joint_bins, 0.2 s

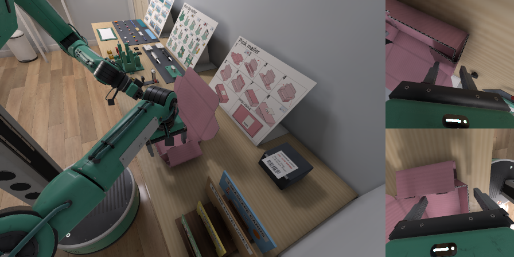R joints 24 41 -48 107 43 -89 -51, 488 -242 57, 5 0 -100, -99 -14 -5, 110. L joints 15 23 -65 110 -16 -65 86, 481 1 67, 72 -23 -65, -4 93 -37, 49. Torso joints 825. Base. Camera 421 -621 569, 26 63 -74, 94 -32 5

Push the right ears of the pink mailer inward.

140 121 129 122 142 108 127 255 128 128 128 128 128 128 128 112 128 128 128 128
